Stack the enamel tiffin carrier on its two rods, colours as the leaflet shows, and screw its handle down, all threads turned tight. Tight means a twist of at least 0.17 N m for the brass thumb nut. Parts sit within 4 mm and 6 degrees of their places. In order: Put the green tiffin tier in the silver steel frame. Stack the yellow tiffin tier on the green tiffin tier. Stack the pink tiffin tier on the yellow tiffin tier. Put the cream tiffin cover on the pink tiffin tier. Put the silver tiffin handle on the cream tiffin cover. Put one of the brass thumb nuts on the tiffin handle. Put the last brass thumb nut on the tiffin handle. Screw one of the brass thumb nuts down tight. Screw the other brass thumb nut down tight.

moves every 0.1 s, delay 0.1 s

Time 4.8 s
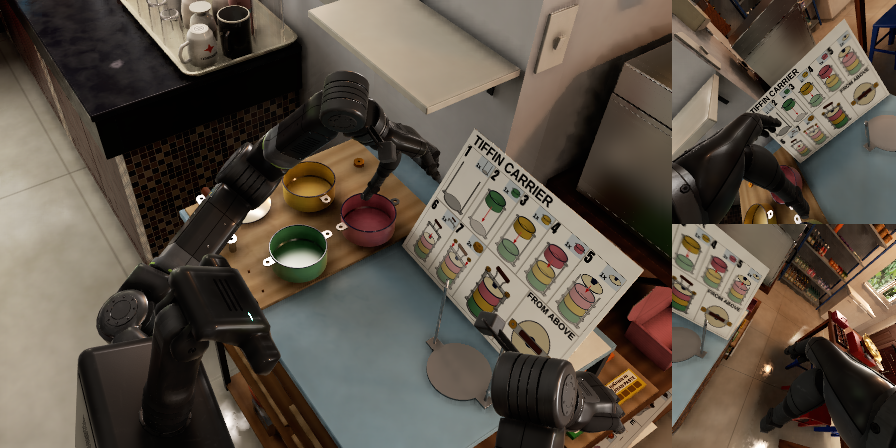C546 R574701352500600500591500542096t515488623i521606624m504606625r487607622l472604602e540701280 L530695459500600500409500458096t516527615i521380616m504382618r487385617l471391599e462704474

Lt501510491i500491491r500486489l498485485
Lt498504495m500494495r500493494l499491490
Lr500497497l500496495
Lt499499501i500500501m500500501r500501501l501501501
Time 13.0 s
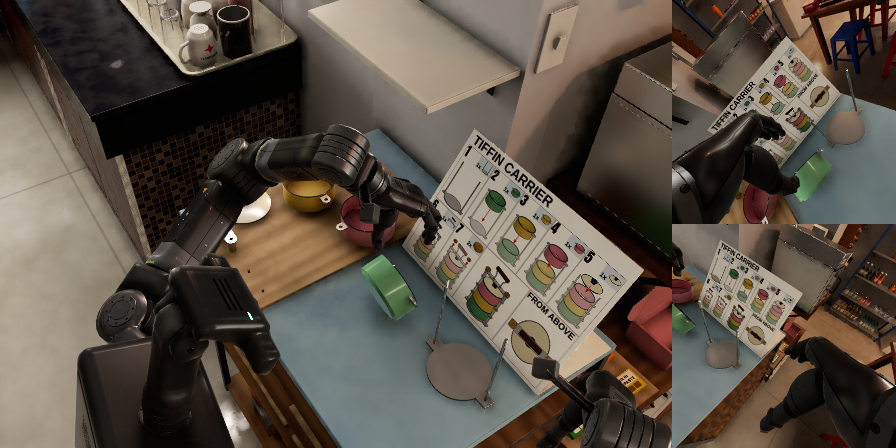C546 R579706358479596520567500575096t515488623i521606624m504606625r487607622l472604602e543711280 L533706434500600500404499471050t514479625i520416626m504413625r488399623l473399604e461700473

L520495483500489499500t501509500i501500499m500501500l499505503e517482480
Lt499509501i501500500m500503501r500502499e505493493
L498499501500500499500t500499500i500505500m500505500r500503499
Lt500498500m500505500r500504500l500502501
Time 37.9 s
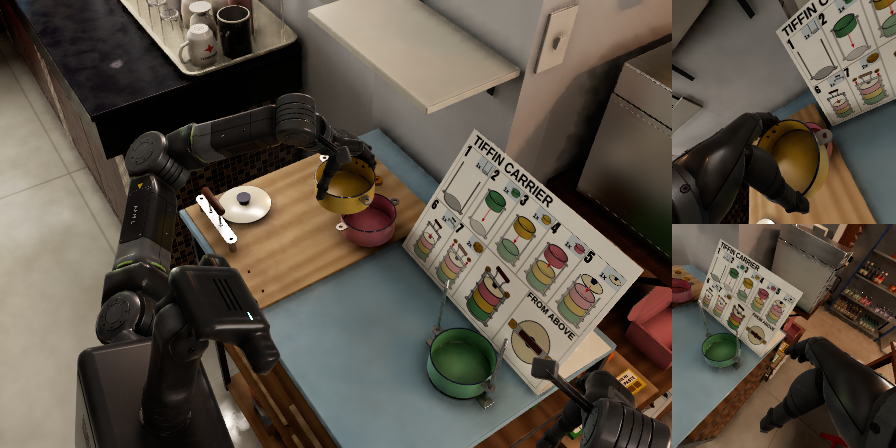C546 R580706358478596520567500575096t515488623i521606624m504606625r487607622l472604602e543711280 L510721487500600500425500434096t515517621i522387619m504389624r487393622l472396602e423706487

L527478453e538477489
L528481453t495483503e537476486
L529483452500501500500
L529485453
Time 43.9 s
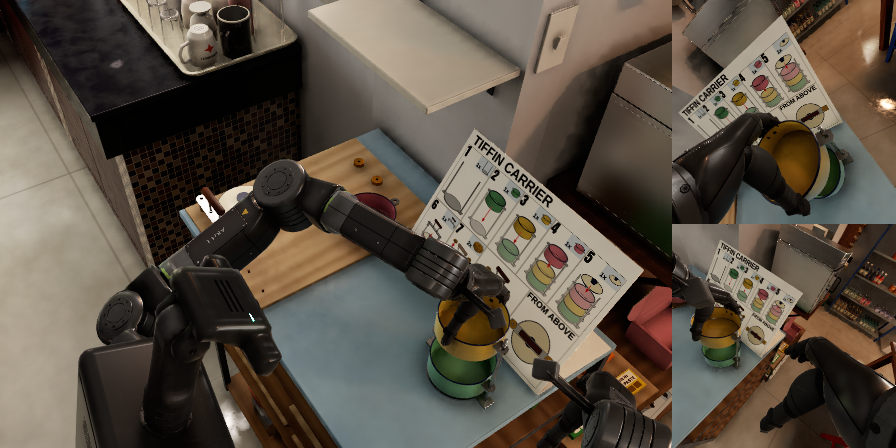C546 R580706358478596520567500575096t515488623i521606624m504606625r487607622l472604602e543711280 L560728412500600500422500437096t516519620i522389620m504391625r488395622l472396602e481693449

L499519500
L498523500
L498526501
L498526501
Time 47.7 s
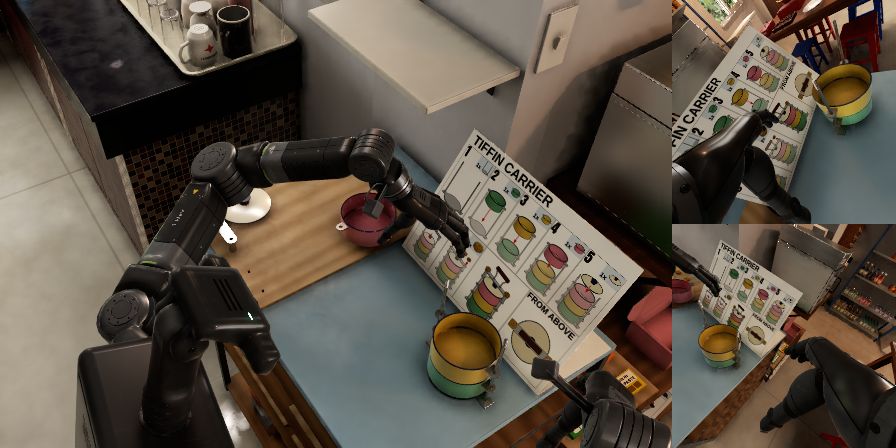C546 R579706358478596520567500575096t515488623i521606624m504606625r487607622l472604602e543711280 L540733459500600499404501527096t516527614i521380614m504378615r487378612l471382591e447713484

L483510535501520500500
L483510535500520500500e492509504
L482510535500521500500e496508502
L482510535501521500500e500507501
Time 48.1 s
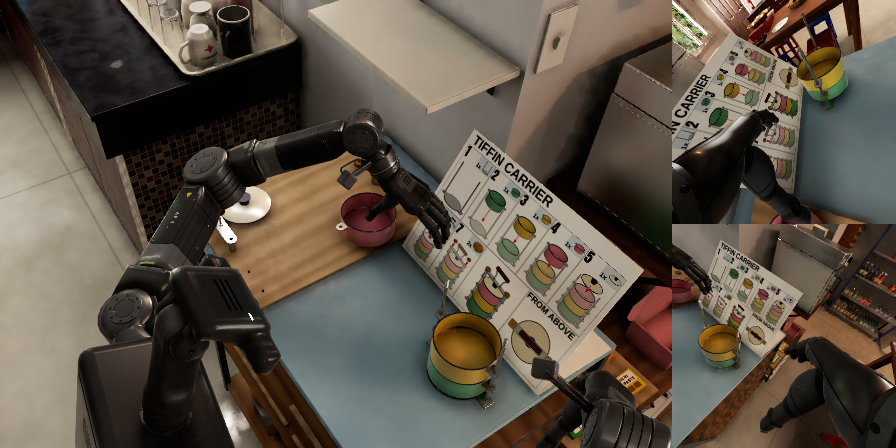C546 R579706358478596520567500575096t515488623i521606624m504606625r487607622l472604602e543712280 L534737473500600499415500553096t516527614i521380614m504378615r487378612l471382591e443717486

L482511536501521500500e503506499
L481513536500520500500e507504499
L481512537500520500500
L480514538501520500500
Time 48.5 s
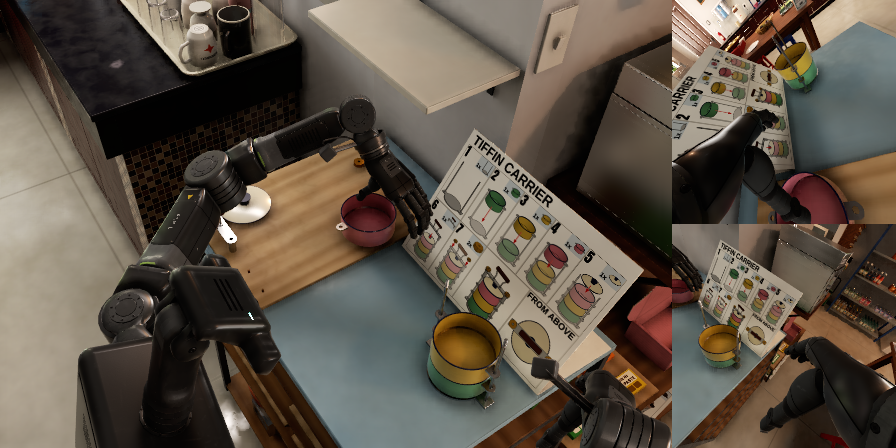C546 R579706358478596520567500575096t515488623i521606624m504606625r487607622l472604602e543711280 L527742486500600499431501572096t516527614i521380614m504378615r487378612l471382591e443719486

L481513536501518500500
L483510529501514500500
L488506519501510500500
L493502510
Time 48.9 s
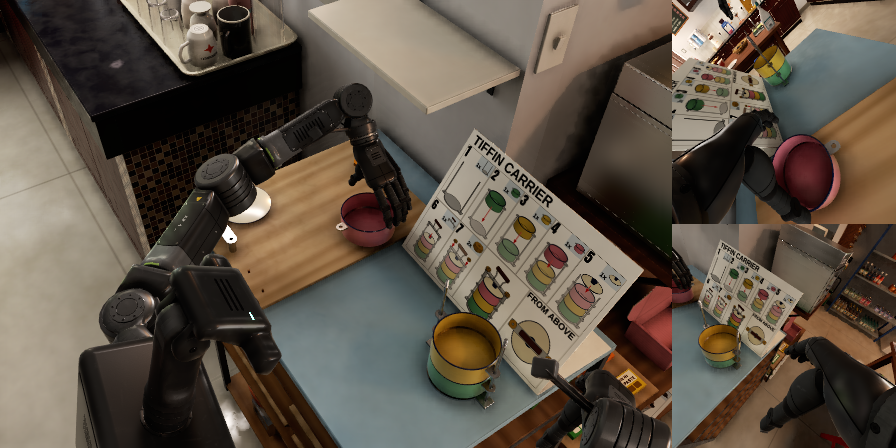C546 R579706358478596520567500575096t515488623i521606624m504606625r487607622l472604602e543712280 L520747501501600499450501587096t516527614i521380614m504378615r487378612l471382591e449719484

hold
hold
hold
hold
hold
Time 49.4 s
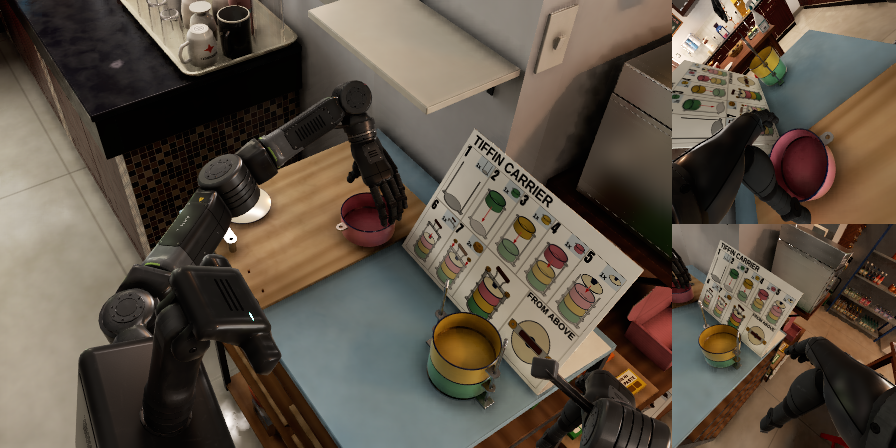C546 R579706358478596520567500575096t515488623i521606624m504606625r487607622l472604602e543712280 L520747502500600500451500587096t516527614i521380614m504378615r487378612l471382591e450719483

L500499498
hold
hold
hold
L499507499
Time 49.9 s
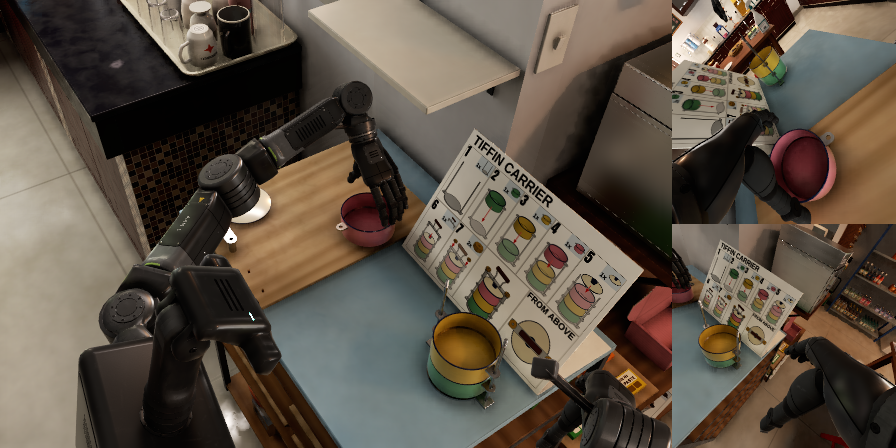C546 R579706358478596520567500575096t515488623i521606624m504606625r487607622l472604602e543712280 L520747501500600500451500587096t516527614i521380614m504378615r487378612l471382591e450719483

L499515499500501500500
L499520500
L499519500
L499516499
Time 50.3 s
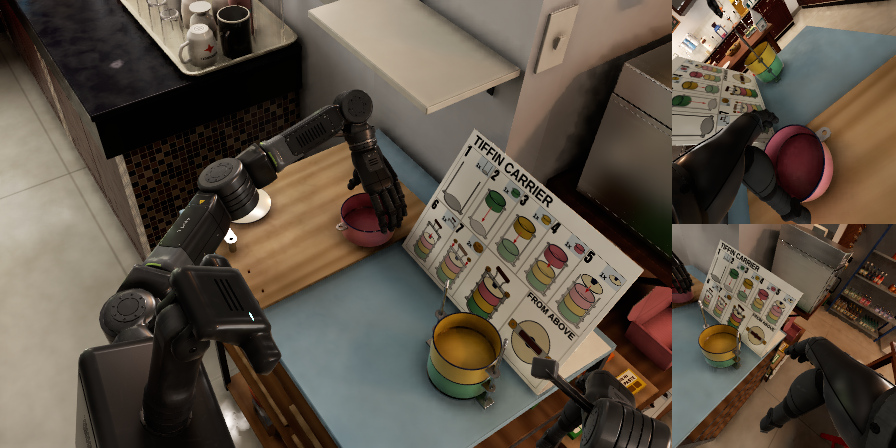C546 R579706358478596520567500575096t515488623i521606624m504606625r487607622l472604602e543712280 L520755502500600500452500588096t516527614i521380614m504378615r487378612l471382591e449723484

L499512499
hold
L499501499
hold
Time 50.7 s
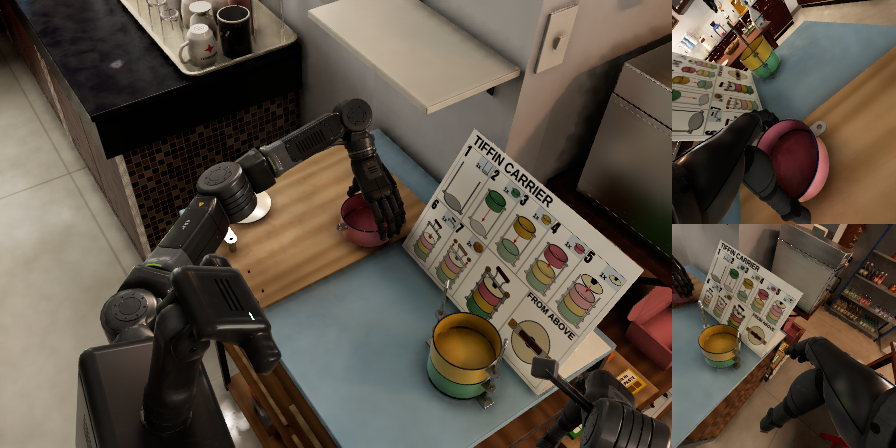C546 R579706358478596520567500575096t515488623i521606624m504606625r487607622l472604602e543712280 L520758501500600500452500588096t516527614i521380614m504378615r487378612l471382591e448725484

hold
Lt500496503i500503503m500505504r500505503l501503503
Lt500495504
Lt500495503i500504503r500504503
Lt500498501i500506504m500505503r500504503l500504504
Lt500503498i500506504m500505504l500504504
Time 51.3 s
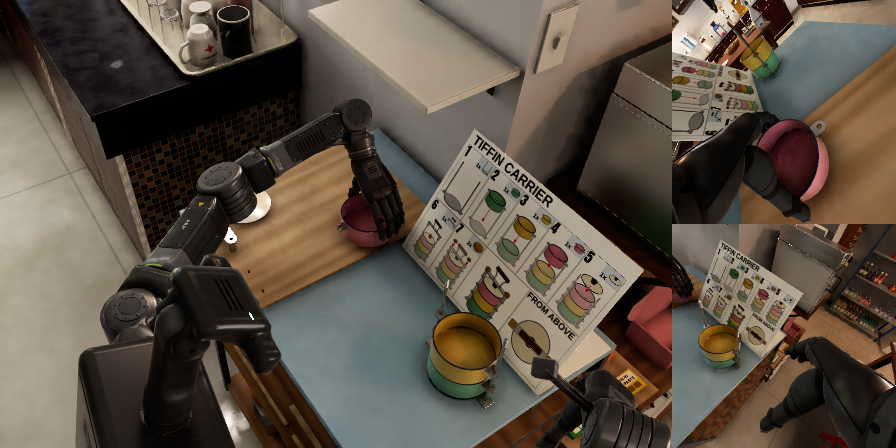C546 R579706358478596520567500575096t515488623i521606624m504606625r487607622l472604602e543712280 L520758502500600500452500588096t515523617i521384618m504384620r487383616l472386595e448725484

Li500502501m500505503r500504503l500505504
Li500500499m500505503r500504503l500504503
Li500499499m500506503r500505503l500506504
Lt500499500i500501500m500501500r500505503l500505503
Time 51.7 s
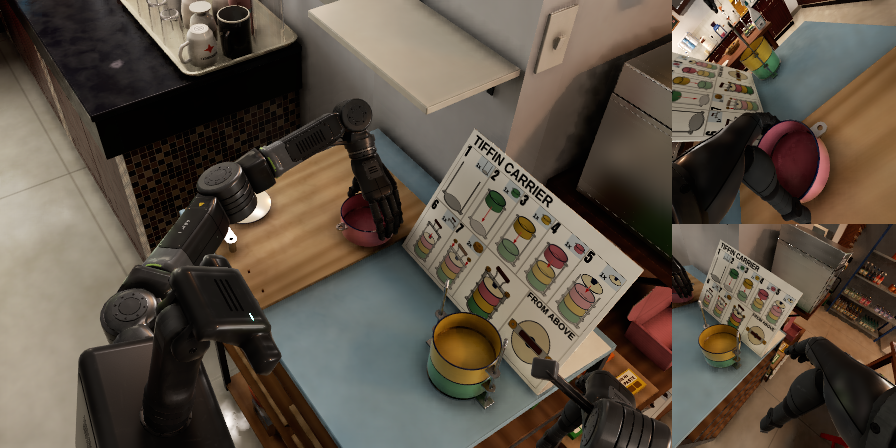C546 R579706358478596520567500575096t515488623i521606624m504606625r487607622l472604602e543712280 L520758501500600500452500588096t515526615i521385618m504389624r488389619l472393601e449725484

Lt500489505i500507503m500503500r500504502l500501501
Lt500477508i500514505m500506500
Lt501469508i499517505m500511501
L499495498500499500500t501473507i499516505m500512502
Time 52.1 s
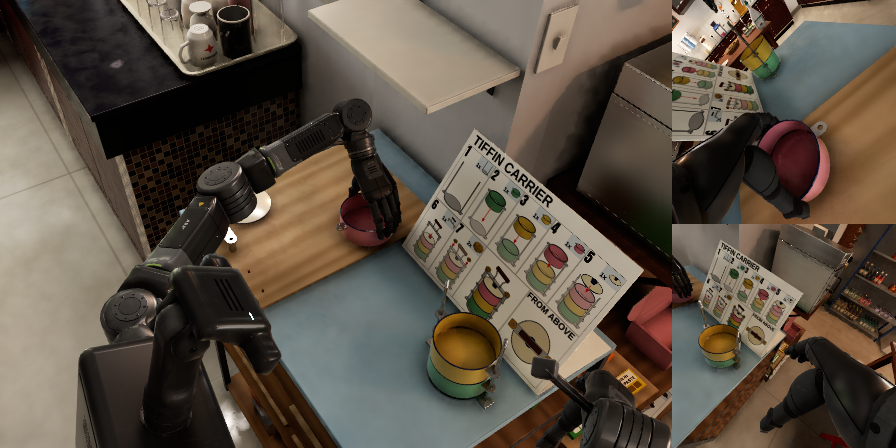C546 R579706358478596520567500575096t515488623i521606624m504606625r487607622l472604602e543712280 L520758502500600500452500588096t515519619i521388620m504389623r488392621l472396602e448725484

L499489498t500475505i499520506m500517502r500502500l500501500
L498478494500496500500t498476504r500506502e495489501
L497467486500491500500m501517502
L495458476500486500500t497477504i499521506r501505501l499498499
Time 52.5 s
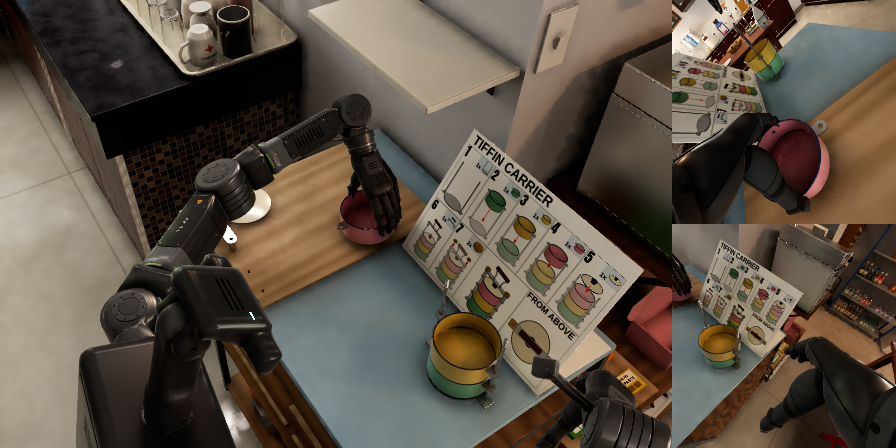C546 R579706358478596520567500575096t515488623i521606624m504606625r487607622l472604602e543711280 L519751499500600500447500585096t518516621i521387620m503389623r487393622l473399604e445721485

L495454467500483500500
L497455462500481500500t495478504m502518503r501506501
L499458460500480500500
L501461460499479500500
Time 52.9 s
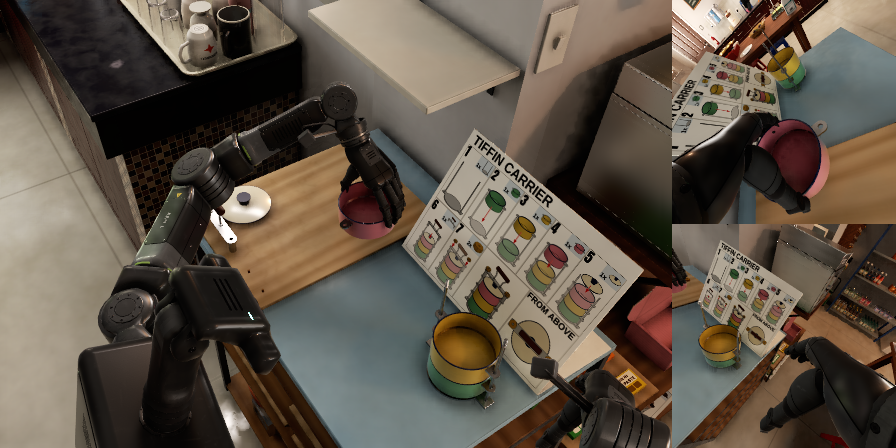C546 R579706358478596520567500575096t515488623i521606624m504606625r487607622l472604602e543711280 L518734485500600501427499569096t517517621i521387620m503389624r487393621l472397603e436718487

L503463459499479499500t495478504r501507502e492486500
L505467459499479499500e497482498
L507469458500480500500
L510470457500480500500t495479504m502518502
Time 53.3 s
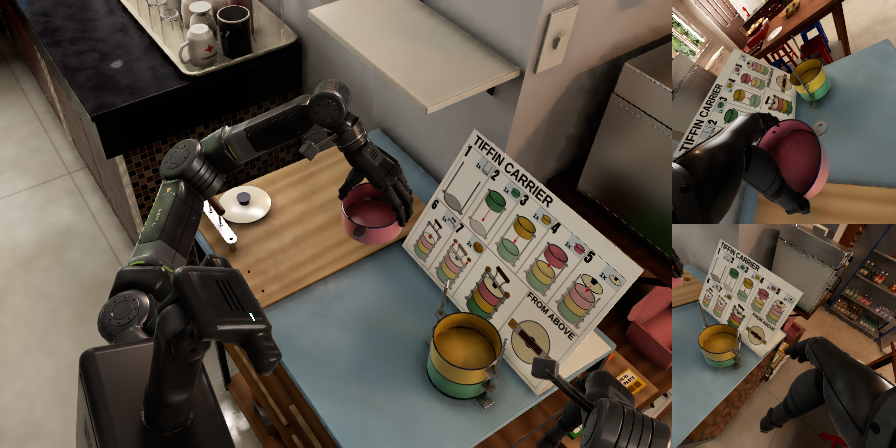C546 R579706358479596520566500575096t515488623i521606624m504606625r487607622l472604602e543711280 L521720469500600500411500545096t516517620i522388620m503389624r488393622l472397603e433711487

L511475457499479500500
L515477458499479500500
L517478458499480500500
L519480457500480500500t495480503m502519502e527473483
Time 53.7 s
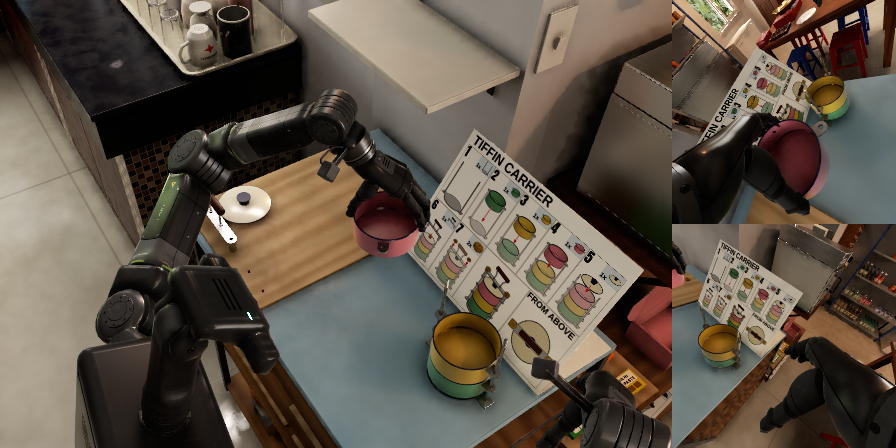C546 R580706358478596520567500575096t515488623i521606624m504606625r487607622l472604602e543711280 L527711452500600500402500517096t516518620i522388620m504389624r488393621l472397603e441703483

L521484456500480500500e530471479
L525486457500479499500
L529488457500479499500
L532493457500479500500
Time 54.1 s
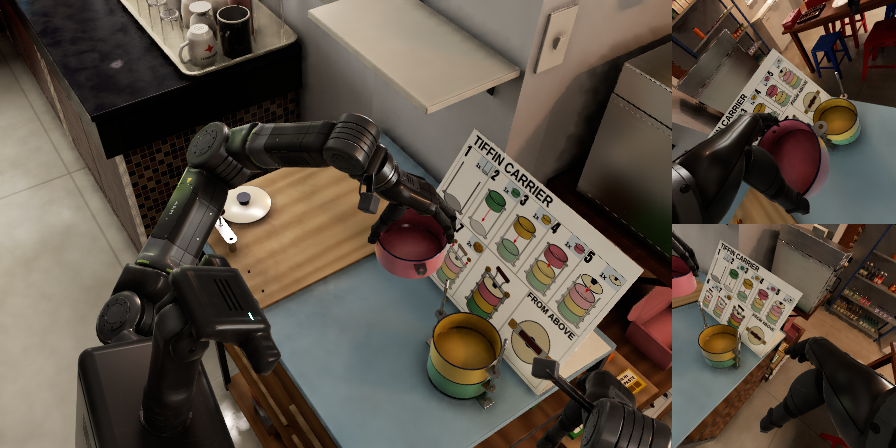C546 R579706358478596520567500575096t515488623i521606624m504606625r487607622l472604602e543711280 L537706435500600500401500489096t516517621i522387620m504389624r488393621l472397603e454692473

L534496457500480500500
L536499458500481499500t495481503i498522506m502520502e540479455
L537501461500482499500
L532502468500485499500
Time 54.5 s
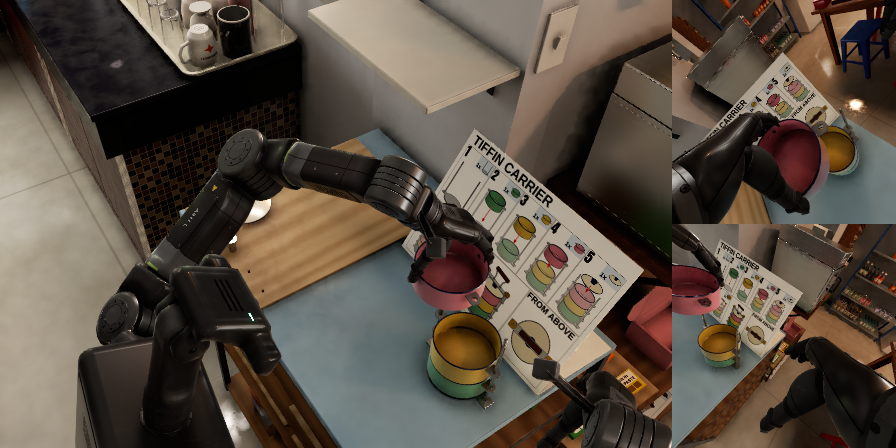C546 R580706358478596520567500575096t515488623i521606624m504606625r487607622l472604602e543711280 L552706418500600500407500462096t516517621i522387620m504389624r488393621l472397603e470684456

L524503478500489500500
L514502488500494499500
L505500496500497499500
hold
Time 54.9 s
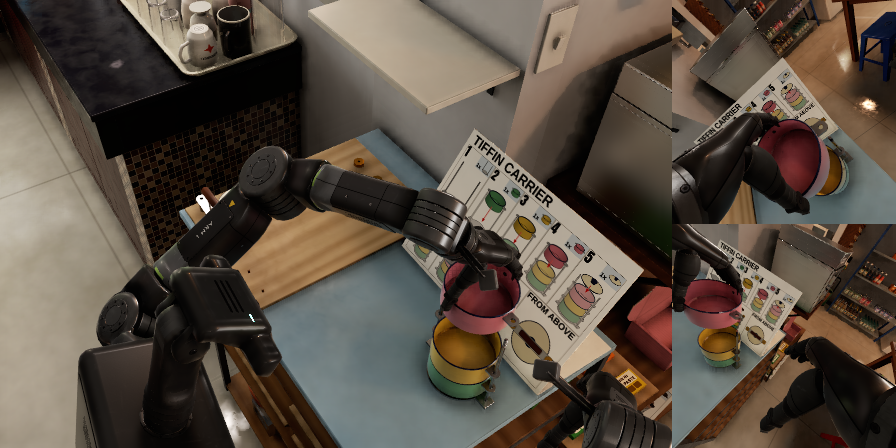C546 R580706358478596520567500575096t515488623i521606624m504606625r487607622l472604602e543711280 L559707411500600500412500452096t516517621i522387620m504389624r488393621l472397603e477683447

hold
Lt496481503i498523506m502521502r500508502
hold
hold
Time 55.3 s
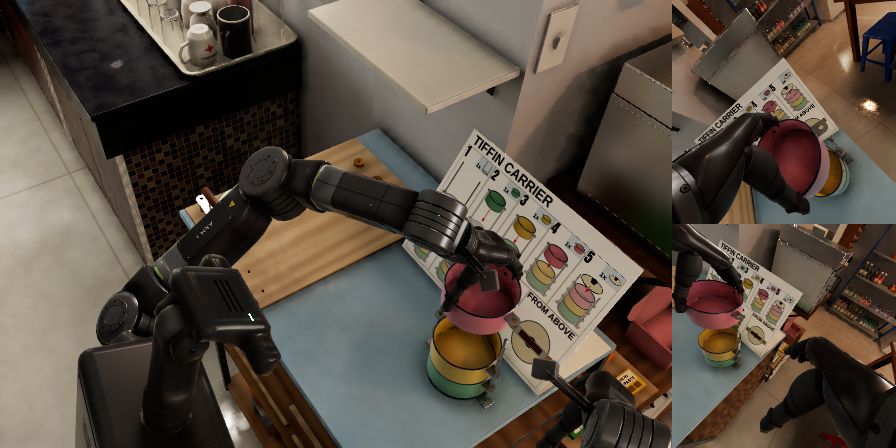C546 R579706358478596520567500575096t515488623i521606624m504606625r487607622l472604602e543711280 L559707412500600500412501452096t516518621i522387620m504389624r488393622l472397603e477683447

L498498501
hold
hold
L498498501
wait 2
L498503501499501500500
L498508502498501500500
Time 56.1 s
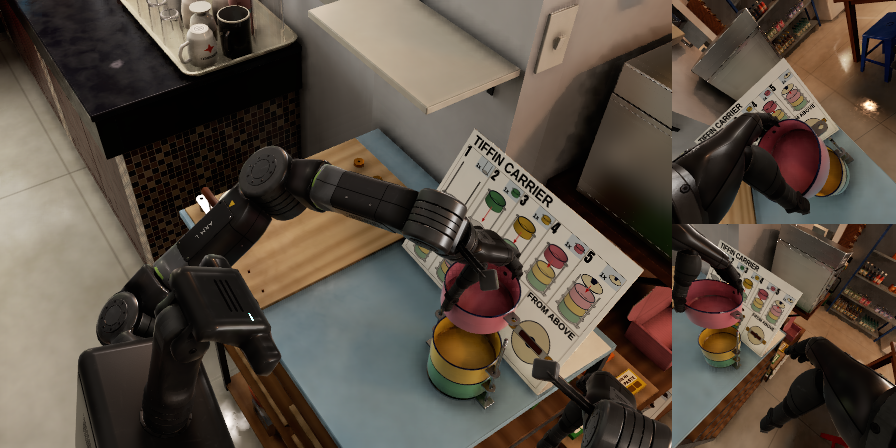C546 R580706358478596520567500575096t515488623i521606624m504606625r487607622l472604602e543711280 L559707412500600500412500452096t516518621i522387620m504389624r487393622l472397603e477683447

L499514503498501500500
L499516502498501500500i497522506m503521503r501508502
L498520501
L498521501e500508507
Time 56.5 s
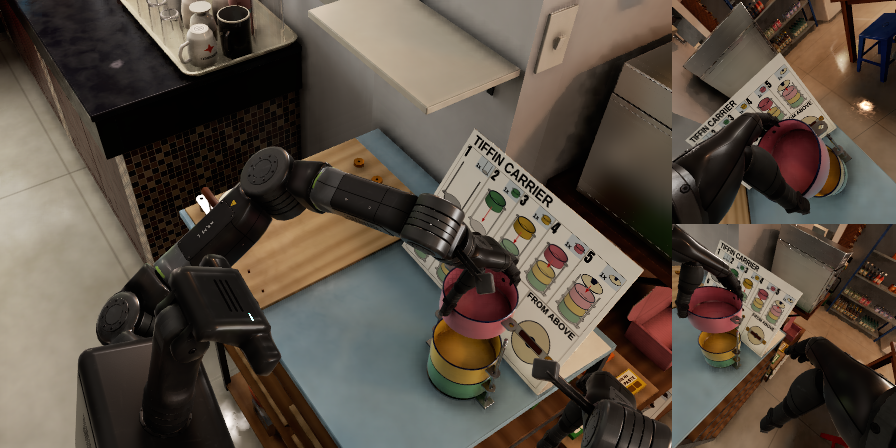C546 R580706358478596520567500575096t515488623i521606624m504606625r487607622l472604602e543711280 L559713412500600497411499454096t516517621i521387620m504389624r487393622l472397603e477687451

L498517501
L498511500
L499508500
L499509501
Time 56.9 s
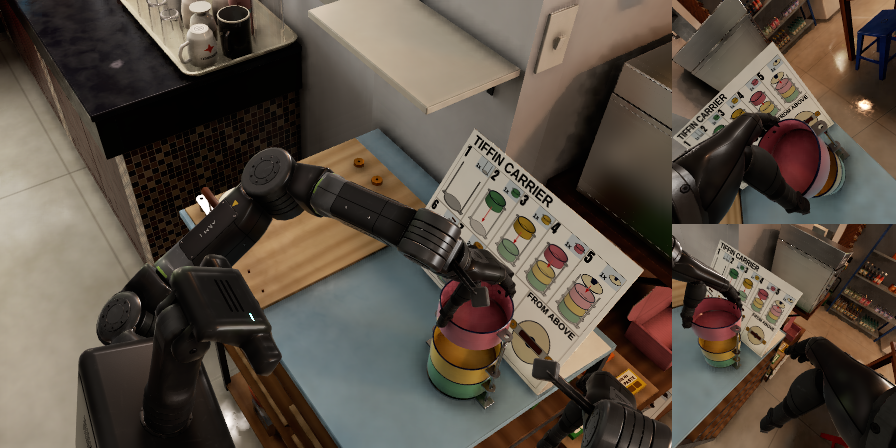C546 R580706358478596520567500575096t515488623i521606624m504606625r487607622l472604602e543711280 L559720412500600497411499454096t516517621i521387620m504389624r487393622l472397603e477689453

L499510501
L498510501
L499507501
L499503501
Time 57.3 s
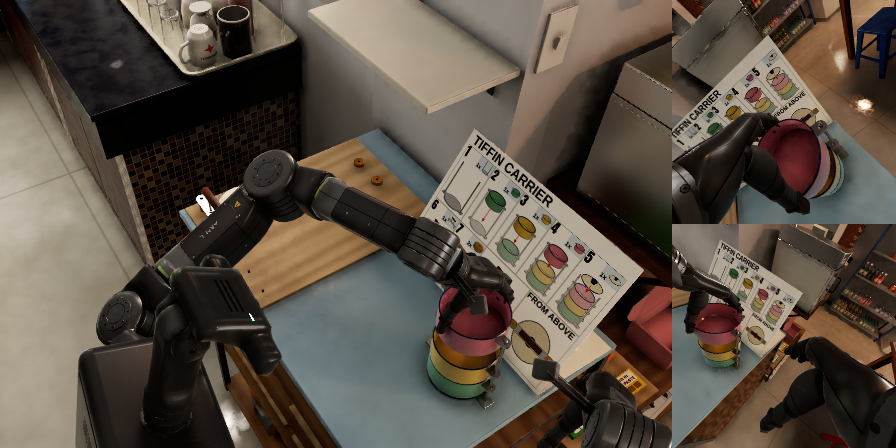C546 R580706358478596520567500575096t515488623i521606624m504606625r487607622l472604602e543711280 L559725413500600497411499454096t516517621i521387620m504389624r487393622l472397603e477691454

L499500501
L498499501
L497499500
L497500500
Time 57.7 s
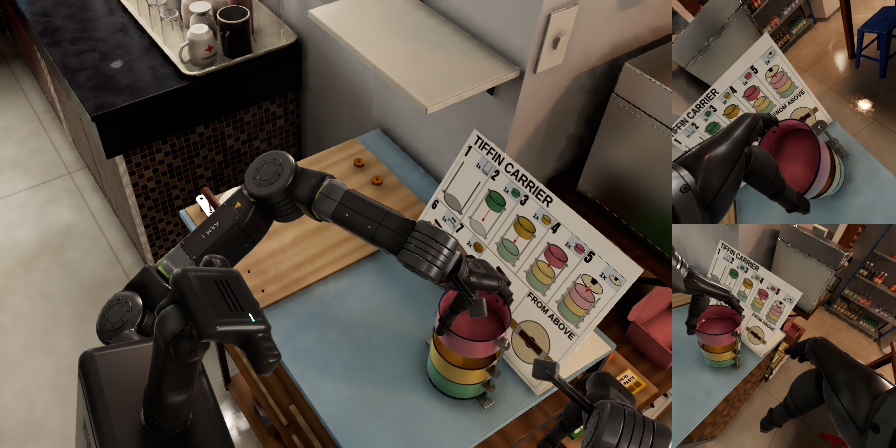C546 R580706358478596520567500575096t515488623i521606624m504606625r487607622l472604602e543711280 L559726413500600497411499454096t516517621i521387620m504389624r488393622l472397603e477692454

L497500499
L498499499
L499499499
L500499500
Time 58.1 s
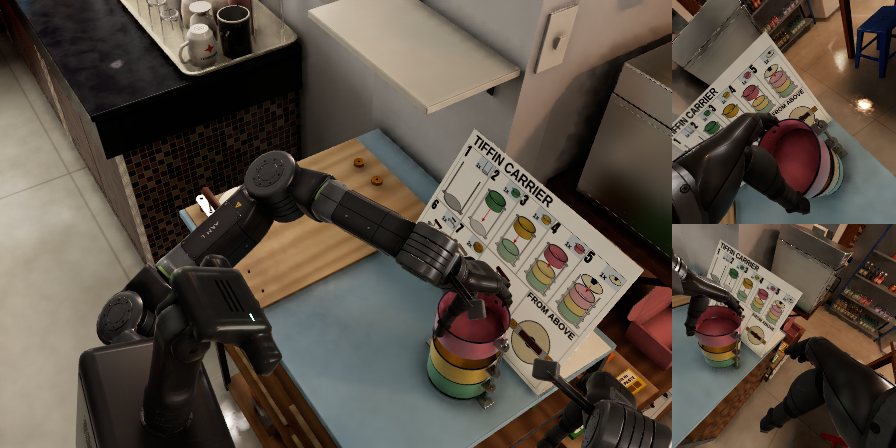C546 R580706358478596520567500575096t515488623i521606624m504606625r487607622l472604602e543711280 L559726412500600497411499454096t516517621i521387620m504389624r488393622l472397603e477692454

L500499501
L500499502
L498501501
L497502501
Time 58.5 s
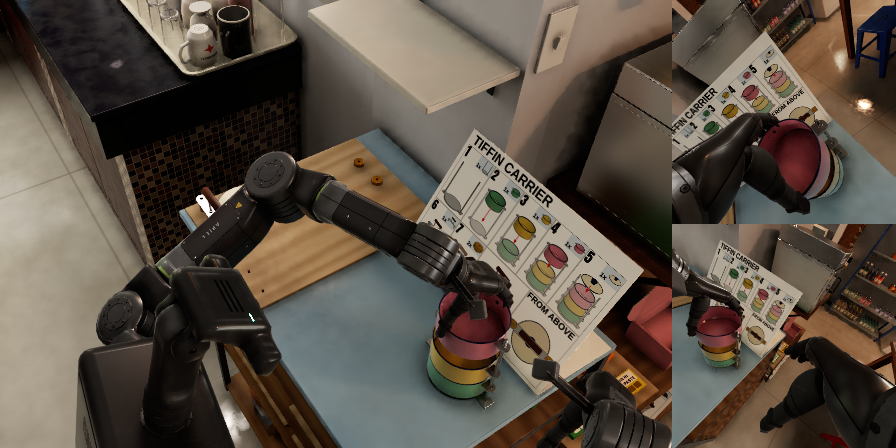C546 R580706358478596520567500575096t515488623i521606624m504606625r487607622l472604602e543711280 L559727413500600497411499454096t516517621i521387620m504389624r488393622l472397603e477692454

L498501500
Lt496480503i498523506m502520502
L499499500
hold
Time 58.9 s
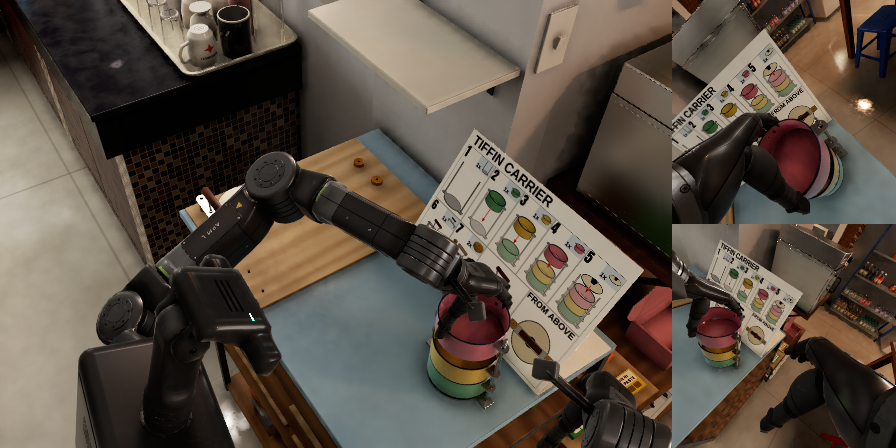C546 R580706358478596520567500575096t515488623i521606624m504606625r487607622l472604602e543711280 L559728412500600497411499454096t517517621i521387620m504389624r488393622l472397603e477693454

hold
L498504500501500500500
L498509500502500500500
L498512500
L498510500501500500500
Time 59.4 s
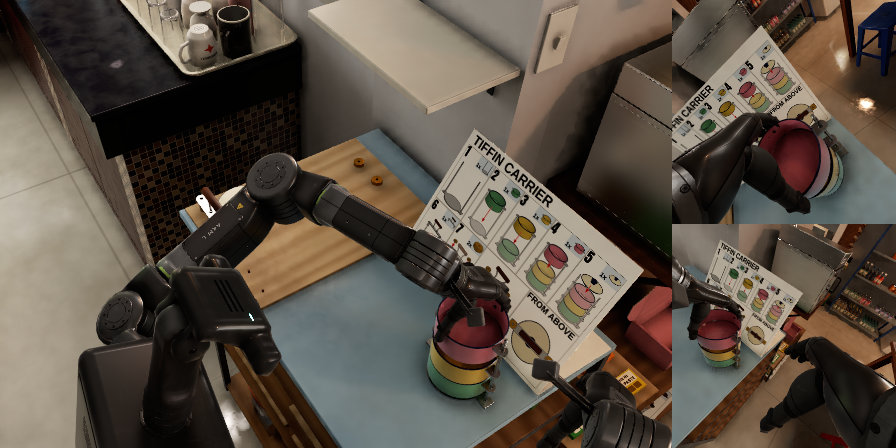C546 R580706358478596520567500575096t515488623i521606624m504606625r487607622l472604602e543711280 L559731412500600499411500454096t517517621i521387620m504389624r488393622l472397603e478694455

L498508501
L499506501
L499504500
hold
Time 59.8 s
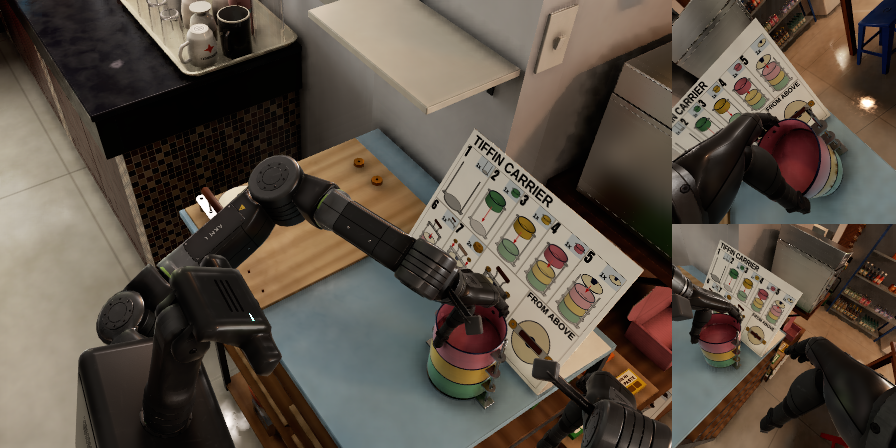C546 R580706358478596520567500575096t515488623i521606624m504606625r487607622l472604602e543711280 L559734412500600500411500454096t517517621i521387620m504389624r488393622l472397603e478695455

L498499500
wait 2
Lt500490503i499512504m501510502r501504501
L499498500t499500500i500500501m500500501r500500501
Lt500501499i500499499m500499499r500499499
Lt499501499i500499499m500499499r500498499l500498499
Lt499501499i500500499m500498498r500498498
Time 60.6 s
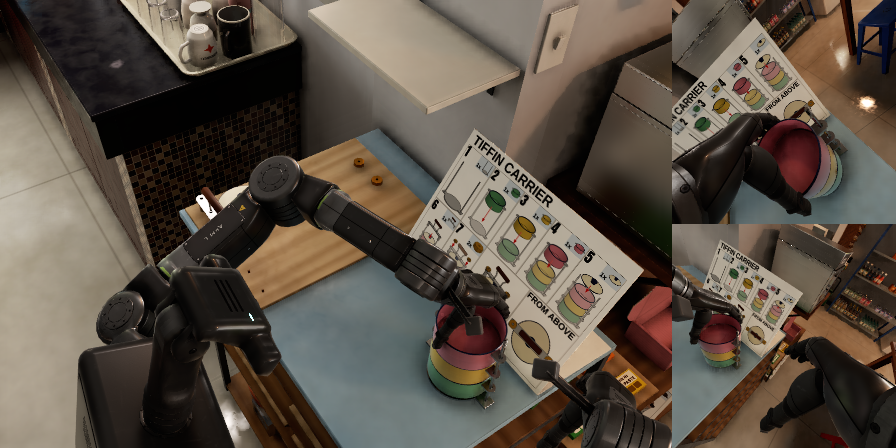C546 R580706358478596520567500575096t515488623i521606624m504606625r487607622l472604602e543711280 L559734412500600499411500454096t517520620i521385619m504387624r487392621l472397603e478695455

L498498501t500502498i500498498m500497498r500497498l500497498
Lt499507496i500492494m500491493r500490493l501492495
Lt499507496m500493494r500489493l500488491
Lt498504497i500496497m500496496
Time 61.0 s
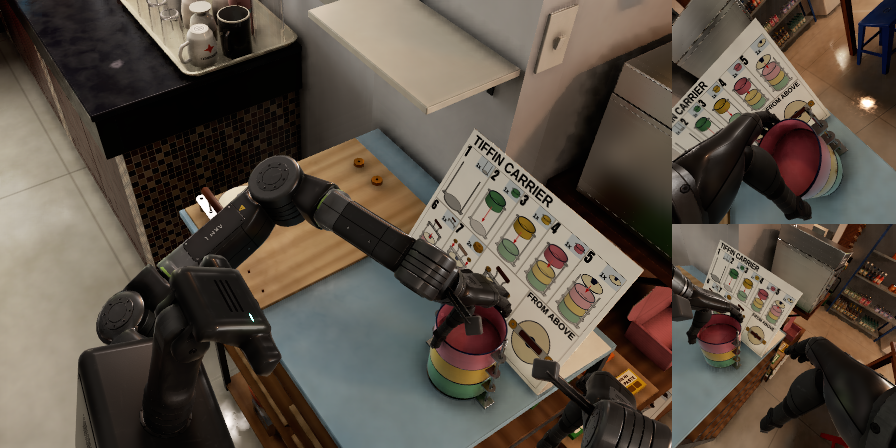C546 R580706358478596520567500575096t515488623i521606624m504606625r487607622l472604602e543711280 L559734412500600500411500454096t516525616i521378614m504380618r487383615l473390598e478695455

L499495500t498501499i500501501m500500499
L499489500t499499500i500504503e498493497
L499479500m500501500
L498470501
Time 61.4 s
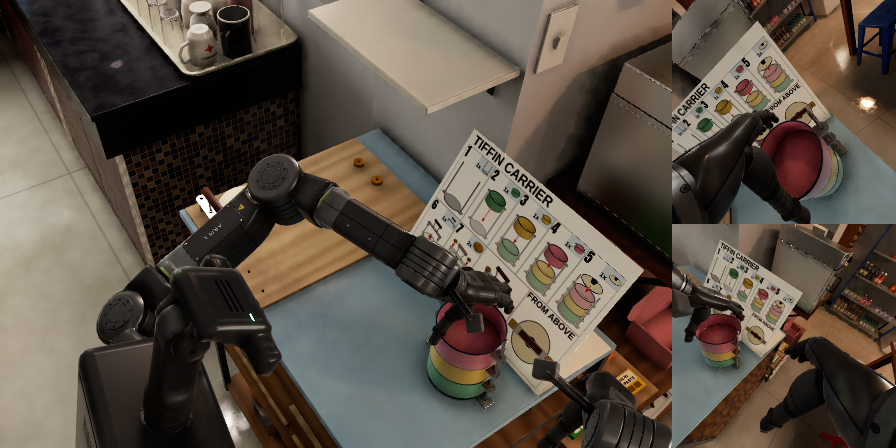C546 R580706358478596520567500575096t515488623i521606624m504606625r487607622l472604602e543712280 L559731412500600500411500454096t515526615i521380615m504379617r487379613l472384593e478694455

L498464501
L498463500
L499467500
L499475500
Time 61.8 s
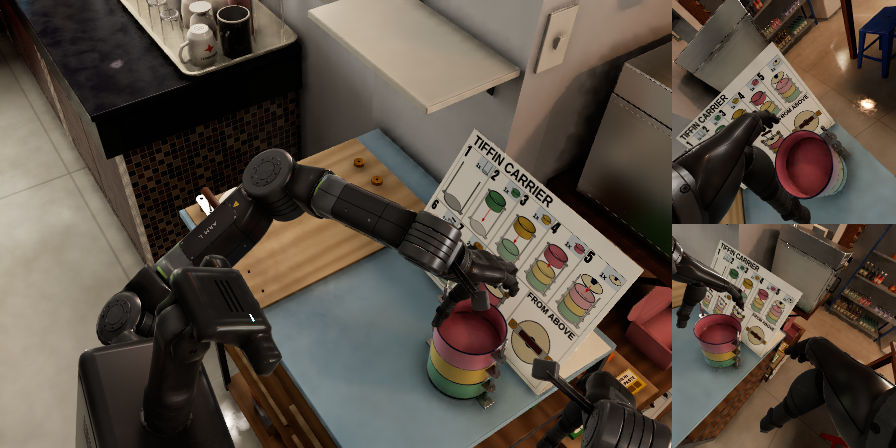C546 R579706358478596520567500575096t515488623i521606624m504606625r487607622l472604602e543711280 L559716412500600499411500454096t515526615i521381616m504380617r487379613l472384593e477688451

L499484501
hold
hold
hold
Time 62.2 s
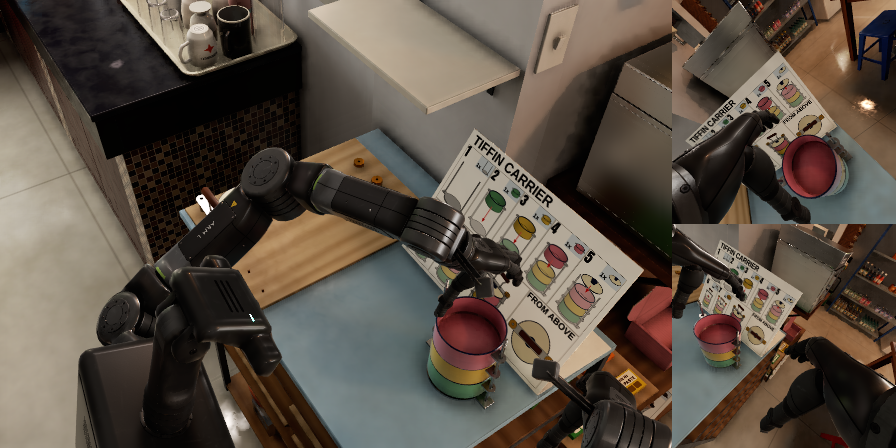C546 R580706358478596520567500575096t515488623i521606624m504606625r487607622l472604602e543712280 L559713412500600499411500454096t515526615i521381616m504380617r487379613l472384593e477686450

hold
Lt500497502i500503503m501502501r500509503l500501501
Lt501493505i501509507m501507505r500543503l501520511
Lt503489507i502509507m502511507r501574479l504557508
Lt502489506i502511506m502511507r502567454l507573481
Lt500492503l505553458
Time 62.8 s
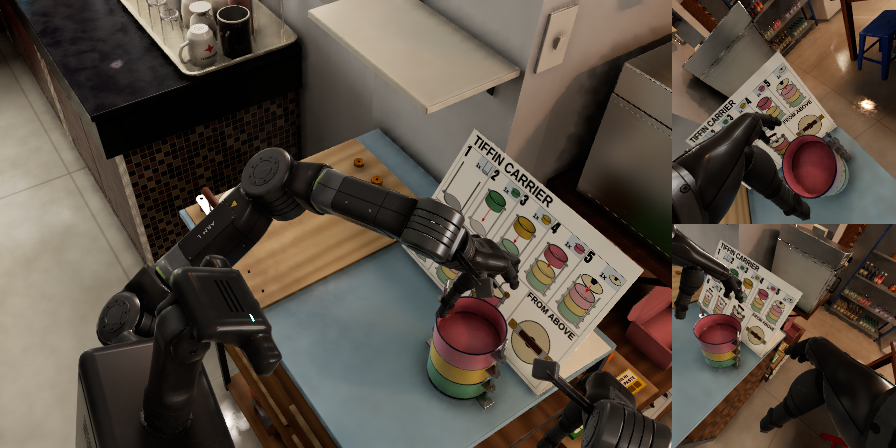C546 R580706358478596520567500575096t515488623i521606624m504606625r487607622l472604602e543712280 L559713412500600500411500454096t516518621i523389622m505388622r489440607l474423606e477686450

Lr500507474l503522459
Lt498499500r501501494
Lm500501500r501500498
Lr501500498
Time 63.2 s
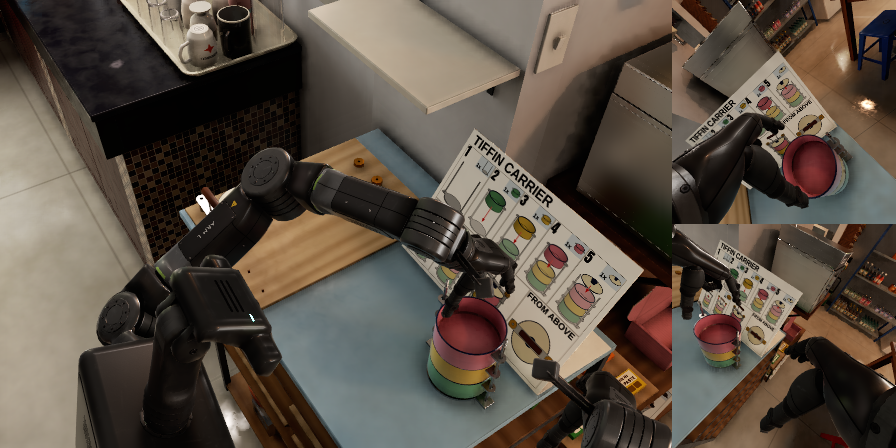C546 R580706358478596520567500575096t515488623i521606624m504606625r487607622l472604602e543712280 L559713412500600500411500454096t515512623i524394624m506393625r489459570l478461561e477686450

Lr500499497l501500499
Lr500500498
Lr500500498
hold
Lr500501498
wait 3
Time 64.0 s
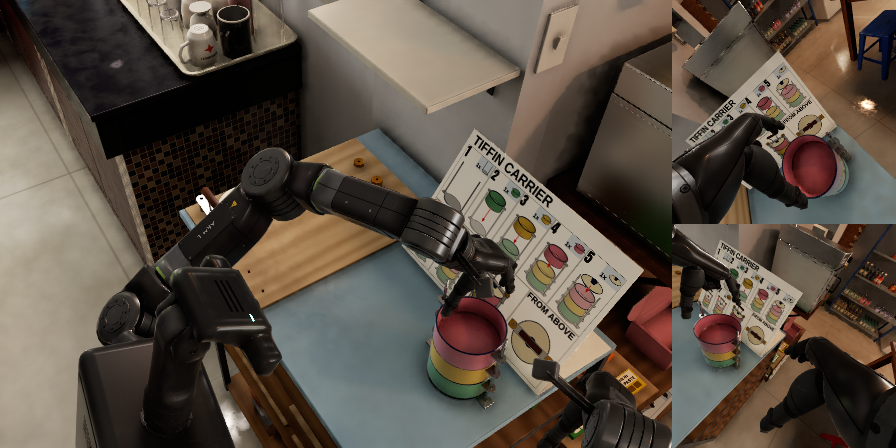C546 R580706358478596520567500575096t515488623i521606624m504606625r487607622l472604602e543712280 L559713412500600500411500454096t515513623i524394624m506394625r490460566l479461560e477686450

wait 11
L498490501t500491502i500505501m500503500
L495484504t500486502i500511501m500509500e497492497
L482489516t500483501i500514501m500512500e486494513
L469500530500500500500t500488500i500512500m500512500
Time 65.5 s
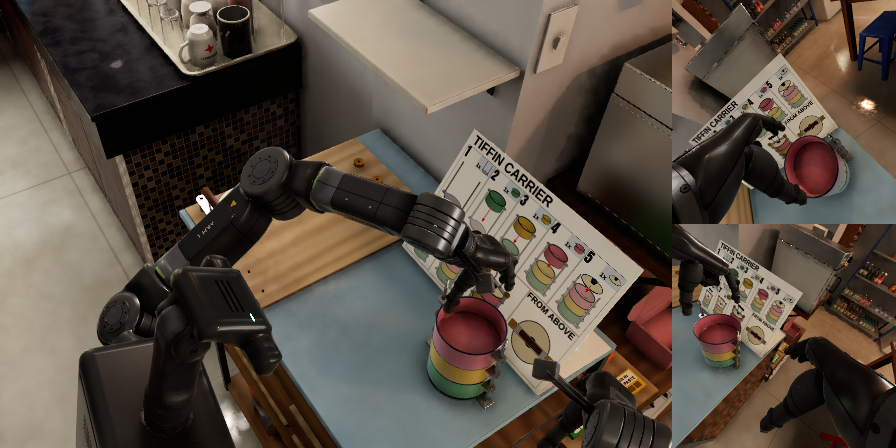C546 R580706358478596520567500575096t515488623i521606624m504606625r487607622l472604602e543711280 L558709413500600500411500454086t515502625i523403626m506399625r490460566l479461560e474684451

L460508540t500490500i500511500m500512500
L458510541t500493500i500511500m500512500
L457510541t500492500i500504500m500512500e460512539
L457510540i500504500m500505500
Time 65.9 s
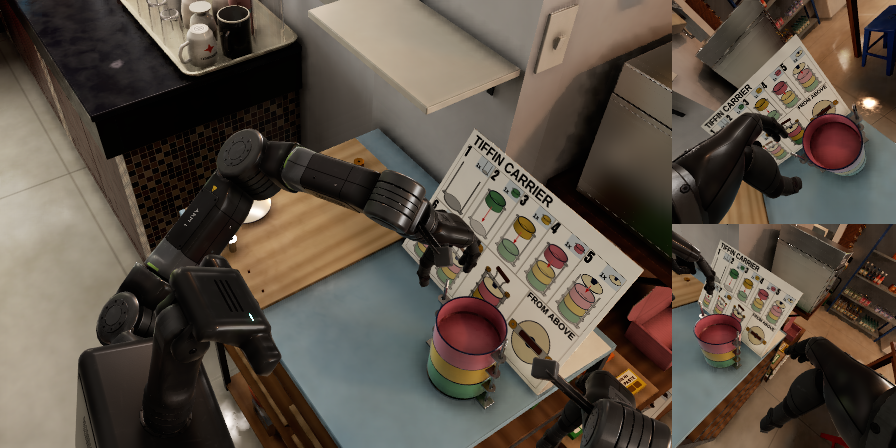C546 R579706358478596520566500575096t515488623i521606624m504606625r487607622l472604602e543711280 L543713429500600500411500454059t515490624i523417626m506415625r490460566l479461560e460689468

L458510540t501500500i500501500m500499500
L458512541500499501500t501492499i500506499m500503499r500500499l500499499
L458512540t500499500i500502500m500503500r500499500l500499500
L457512540t500492500i500504500m500505500l500500499e451520522
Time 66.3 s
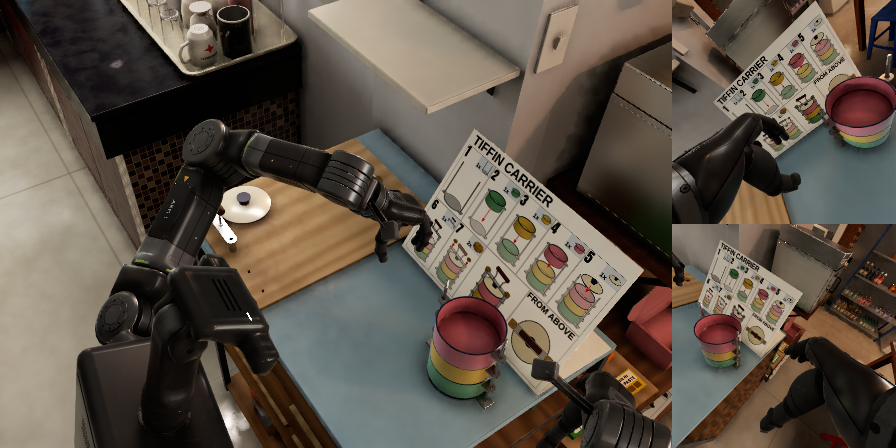C546 R579706358478596520567500575096t515488623i521606624m504606625r487607622l472604602e543711280 L526717445500600500412500453049t516484624i523421625m506419625r490460565l479461559e442696480

L458512540500499501500t499503500i500499500m500500501r500500501l500500501e450520518
L458512540e450521514
L459512540500499500500m500499500
L458513539t500502500
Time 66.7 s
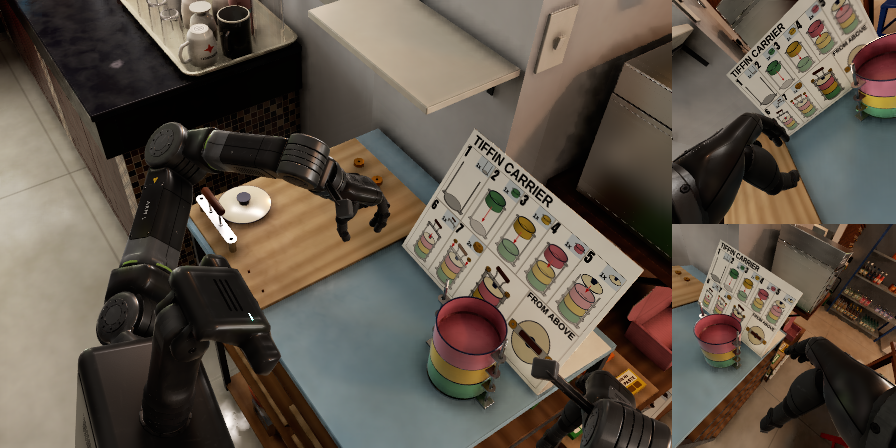C546 R579706358478596520567500575096t515488623i521606624m504606625r487607622l472604602e543711280 L509723461500600500412500452049t515485624i523421625m506421626r490460566l479461560e421705487

L458514539500499500500
L459514539
L459515540501498501500
L459516539
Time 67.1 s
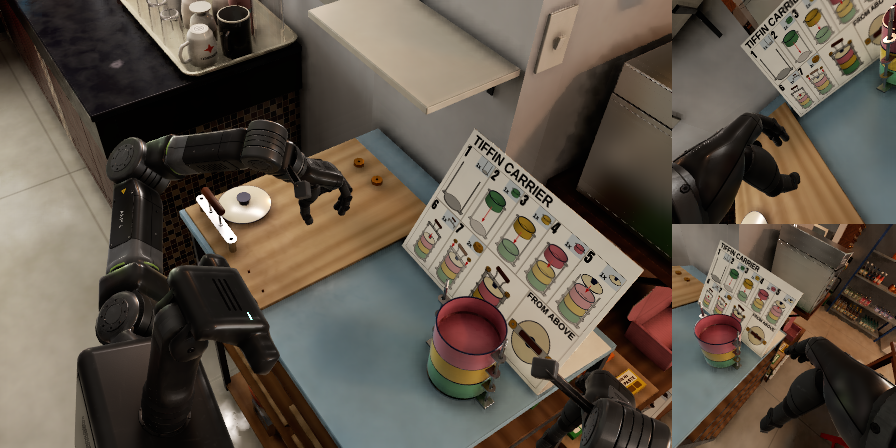C546 R579706358478596520567500575096t515488623i521606624m504606625r487607622l472604602e543711280 L493729478500600499413500451050t515486624i524421625m506421625r490460566l479461560e401717487

L459516538500498500500
L459516538
L459517538500499500500
L460518538501499500500
